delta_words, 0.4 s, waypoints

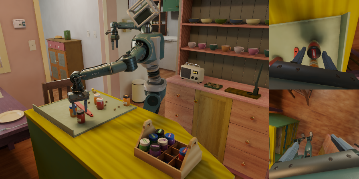R -193 323 2072, 0 100 0, 22 0 97, 110. L -325 544 1125, 0 100 0, -89 0 -45, 56. Base. Camera 624, 0 34 94, 100 1 0

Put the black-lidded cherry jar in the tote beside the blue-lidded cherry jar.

R right 0 L down 3 tipaway 0 close 23 B500500500
